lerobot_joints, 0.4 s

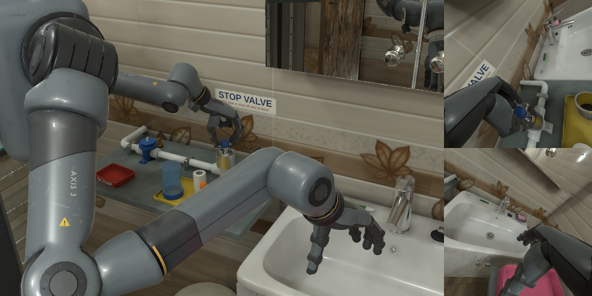R joints -32 35 15 131 38 -63 4, 389 -425 216, 1 1 -100, 100 0 1, 96, tips 17 -13 122, 29 106 123, 6 107 125, -18 107 121. L joints 21 48 -51 101 22 -48 43, 567 181 127, 0 2 -100, -96 28 0, 33, tips 17 -22 124, 26 -72 124, 6 -71 124, -13 -40 66. Torso joints 910. Base. Camera -158 -917 819, 48 74 -48, 82 -57 -5
{"right_j1.pos": -31.6, "right_j2.pos": 34.7, "right_j3.pos": 14.9, "right_j4.pos": 130.5, "right_j5.pos": 38.3, "right_j6.pos": -63.3, "right_j7.pos": 4.3, "right_grip.pos": 100, "right_thumb_x.pos": 16.8, "right_thumb_y.pos": -12.7, "right_thumb_z.pos": 121.9, "right_index_x.pos": 29.1, "right_index_y.pos": 106.0, "right_index_z.pos": 123.5, "right_middle_x.pos": 5.6, "right_middle_y.pos": 107.0, "right_middle_z.pos": 124.6, "right_ring_x.pos": -18.0, "right_ring_y.pos": 106.8, "right_ring_z.pos": 121.1, "left_j1.pos": 21.0, "left_j2.pos": 48.4, "left_j3.pos": -50.8, "left_j4.pos": 101.1, "left_j5.pos": 21.7, "left_j6.pos": -48.2, "left_j7.pos": 43.0, "left_grip.pos": 34, "left_thumb_x.pos": 17.0, "left_thumb_y.pos": -22.2, "left_thumb_z.pos": 123.6, "left_index_x.pos": 25.8, "left_index_y.pos": -71.6, "left_index_z.pos": 124.3, "left_middle_x.pos": 5.6, "left_middle_y.pos": -71.4, "left_middle_z.pos": 124.3, "left_ring_x.pos": -13.1, "left_ring_y.pos": -40.3, "left_ring_z.pos": 65.6, "t1.pos": 910.3, "forward.pos": 0.0, "left.pos": 0.0, "turn_left.pos": 0.0}

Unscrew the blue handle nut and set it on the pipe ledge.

{"right_j1.pos": -31.6, "right_j2.pos": 34.7, "right_j3.pos": 14.9, "right_j4.pos": 130.6, "right_j5.pos": 38.3, "right_j6.pos": -63.3, "right_j7.pos": 4.3, "right_grip.pos": 100, "right_thumb_x.pos": 16.8, "right_thumb_y.pos": -12.7, "right_thumb_z.pos": 121.9, "right_index_x.pos": 29.1, "right_index_y.pos": 105.9, "right_index_z.pos": 123.5, "right_middle_x.pos": 5.6, "right_middle_y.pos": 107.0, "right_middle_z.pos": 124.6, "right_ring_x.pos": -18.0, "right_ring_y.pos": 106.8, "right_ring_z.pos": 121.1, "left_j1.pos": 38.2, "left_j2.pos": 58.9, "left_j3.pos": -64.2, "left_j4.pos": 96.5, "left_j5.pos": 72.3, "left_j6.pos": -33.4, "left_j7.pos": -13.8, "left_grip.pos": 34, "left_thumb_x.pos": 17.1, "left_thumb_y.pos": -21.8, "left_thumb_z.pos": 123.6, "left_index_x.pos": 25.4, "left_index_y.pos": -71.8, "left_index_z.pos": 124.3, "left_middle_x.pos": 5.6, "left_middle_y.pos": -71.5, "left_middle_z.pos": 124.3, "left_ring_x.pos": -13.1, "left_ring_y.pos": -40.7, "left_ring_z.pos": 66.5, "t1.pos": 910.2, "forward.pos": 0.0, "left.pos": 0.0, "turn_left.pos": 0.0}
